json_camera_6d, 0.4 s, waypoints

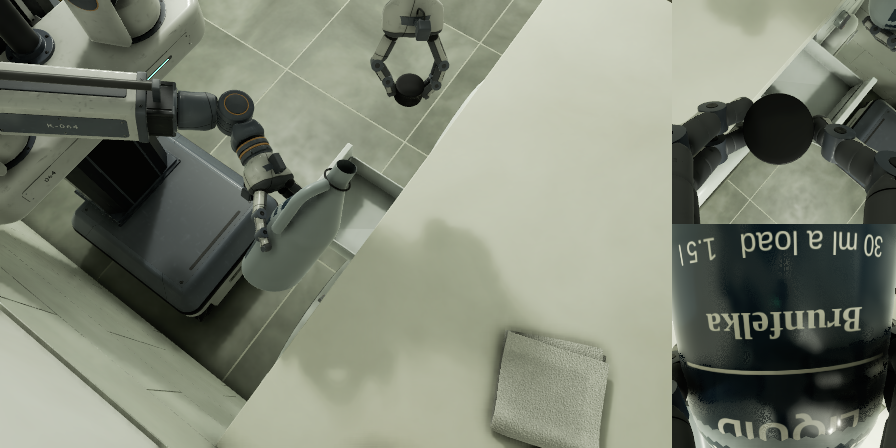R -68 15 855, 47 87 -16, 65 -21 73, 126, tips 0 -73 146, 12 72 147, -12 73 146. L 118 -227 827, 2 77 64, -100 4 -1, 38, tips 0 25 145, 12 -29 146, -12 -32 146. Camera 1777, 0 -34 -94
{"right": {"position": [-0.068, 0.015, 0.855], "rotation": [-0.602, 0.448, 0.661, 0.648, -0.209, 0.732], "gripper": 0.126, "thumb": [0.000, -0.073, 0.146], "index": [0.012, 0.072, 0.147], "middle": [-0.012, 0.073, 0.146]}, "left": {"position": [0.118, -0.227, 0.827], "rotation": [0.035, 0.642, -0.766, -0.999, 0.038, -0.013], "gripper": 0.038, "thumb": [0.000, 0.025, 0.145], "index": [0.012, -0.029, 0.146], "middle": [-0.012, -0.032, 0.146]}}

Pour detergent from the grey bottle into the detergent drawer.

{"right": {"position": [-0.068, 0.006, 0.898], "rotation": [-0.744, 0.536, 0.400, 0.433, -0.069, 0.899], "gripper": 0.114, "thumb": [0.000, -0.041, 0.152], "index": [0.012, 0.044, 0.152], "middle": [-0.012, 0.048, 0.152]}, "left": {"position": [0.112, -0.271, 0.828], "rotation": [-0.001, 0.648, -0.762, -1.000, -0.008, -0.005], "gripper": 0.024, "thumb": [0.000, 0.000, 0.134], "index": [0.012, -0.005, 0.139], "middle": [-0.012, -0.010, 0.140]}}
